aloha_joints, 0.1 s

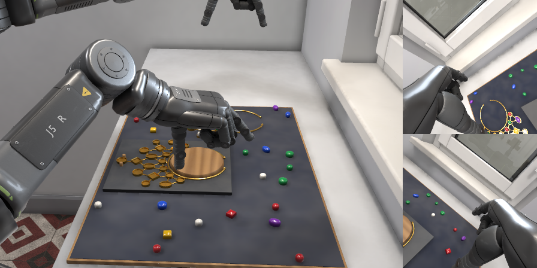R joints 80 48 -63 119 44 -68 56, 555 -115 142, 27 19 -94, 92 24 31, 72, tips 15 -12 123, 15 105 124, 7 43 74, -10 40 66, -21 39 60. L joints 104 37 -62 92 65 -97 47, 590 185 267, 0 0 -100, -100 0 0, 72, tips 15 12 123, 15 -105 124, 6 -44 75, -10 -40 66, -22 -39 60. Torso joints 184. Base. Camera 556 -702 491, -3 88 -48, 100 4 1
[1.821, 0.652, -1.091, 1.605, 1.138, -1.695, 0.821, 0.75, 0.015, 0.012, 0.123, 0.015, -0.105, 0.124, 0.006, -0.044, 0.075, -0.010, -0.040, 0.066, -0.022, -0.039, 0.060, 1.401, 0.829, -1.108, 2.082, 0.764, -1.184, 0.985, 0.75, 0.015, -0.012, 0.123, 0.015, 0.105, 0.124, 0.007, 0.043, 0.074, -0.010, 0.040, 0.066, -0.021, 0.039, 0.060, 0.184, 0.000, 0.000, 0.000]

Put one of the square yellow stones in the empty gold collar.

[1.823, 0.652, -1.090, 1.605, 1.139, -1.696, 0.820, 0.74, 0.015, 0.012, 0.123, 0.016, -0.106, 0.124, 0.006, -0.044, 0.074, -0.010, -0.040, 0.066, -0.021, -0.039, 0.060, 1.463, 0.806, -1.181, 2.076, 0.837, -1.355, 1.079, 0.75, 0.015, -0.012, 0.123, 0.015, 0.106, 0.124, 0.007, 0.043, 0.074, -0.010, 0.040, 0.066, -0.021, 0.039, 0.060, 0.183, 0.000, 0.000, 0.000]
